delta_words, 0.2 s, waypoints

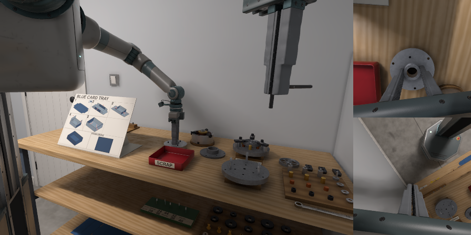R 156 19 318, 0 100 0, -42 0 91, 4. L -3 358 1042, 0 100 0, 21 0 98, 44. Base. Camera 390, 0 21 98, 100 -1 0

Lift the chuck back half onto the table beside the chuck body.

R right 0 close 4 L near 1 tipaway 0 open 18 B500500500
